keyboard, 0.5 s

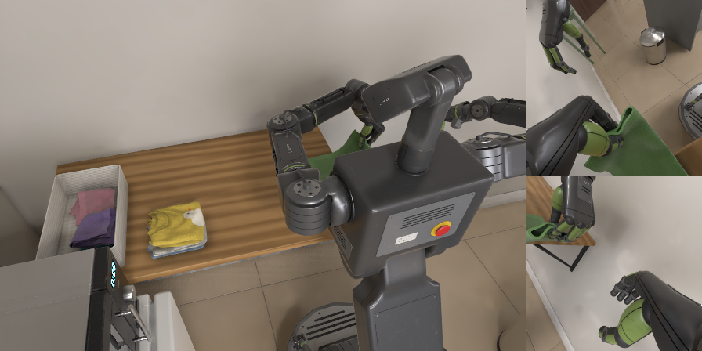R 538 862 1068, -16 97 17, -64 -23 73, 53, tips 15 13 125, 21 81 125, 4 80 125, -12 81 122, -28 83 110. L 323 876 1017, -25 97 -6, -95 -26 -20, 1, tips 14 -36 126, 19 -52 126, 4 -53 127, -13 -47 122, -28 -49 109. Base. Camera 1863, -2 71 71, 100 3 0

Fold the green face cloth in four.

R> d1 f1 x1 L> d1 x1
